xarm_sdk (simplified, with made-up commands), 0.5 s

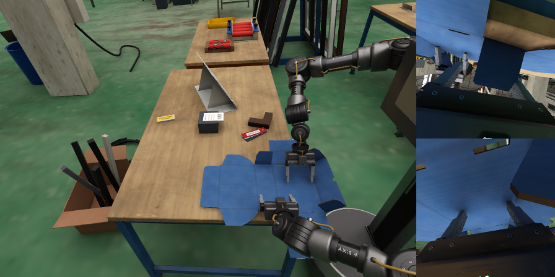R 430 -28 798, 0 51 -86, -100 0 0, 89. L 555 104 844, 0 -89 -47, 100 0 0, 101. Base. Camera 713 655 1633, 11 -75 -65, -99 -7 -9
right.set_servo_cartesian([430.5, -27.8, 798.0, -180.0, 30.4, -89.7])
right.set_gripper_position(689)
left.set_servo_cartesian([554.9, 103.9, 843.8, -179.6, 62.3, 90.5])
left.set_gripper_position(779)
base.move(0.0, 0.0, 0.0)

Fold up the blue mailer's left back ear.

right.set_servo_cartesian([429.7, -27.7, 787.8, -180.1, 30.0, -89.8])
right.set_gripper_position(694)
left.set_servo_cartesian([503.5, 101.1, 882.9, -143.6, 70.9, 127.3])
left.set_gripper_position(534)
base.move(0.1, 0.0, 0.0)
